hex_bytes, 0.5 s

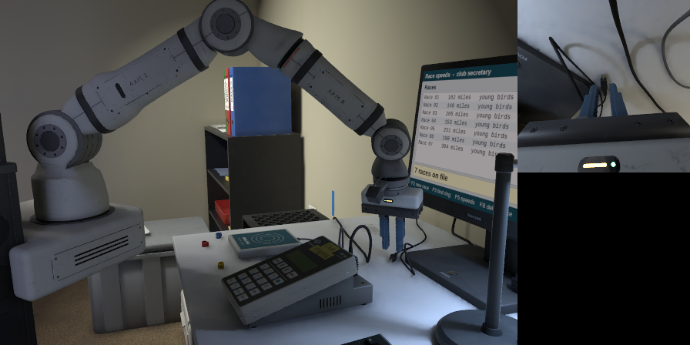R 271 311 854, 9 98 15, -85 0 53, 17. Camera 351, 0 18 98, 100 2 0

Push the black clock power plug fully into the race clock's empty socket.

82D7EA8EF7B785A642DF7
